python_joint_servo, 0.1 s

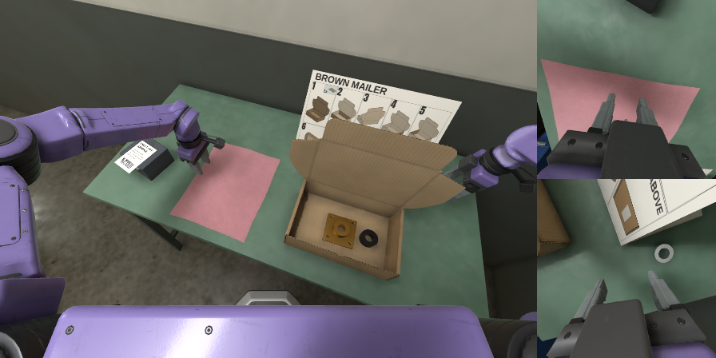R joints 93 84 70 83 -53 -82 -43, 461 -538 917, 8 18 -98, 87 -50 -2, 74. L joints 100 35 52 82 84 70 -90, 560 223 880, 0 0 -100, 93 -36 0, 40. Torso joints 812. Base. Head 0 58. Camera 119 0 1512, 52 0 -85, 0 -100 0
right.servo_j([1.618, 1.474, 1.220, 1.442, -0.924, -1.426, -0.746])
right.gripper.move(0.074)
left.servo_j([1.738, 0.611, 0.915, 1.435, 1.474, 1.227, -1.565])
left.gripper.move(0.040)
torso.move(0.812)
base.move(0.000, 0.000, 0.000)
head.move(0.000, 1.020)

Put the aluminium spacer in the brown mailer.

right.servo_j([1.529, 1.222, 1.196, 1.092, -0.795, -1.345, -0.918])
left.servo_j([1.737, 0.611, 0.915, 1.435, 1.475, 1.228, -1.566])
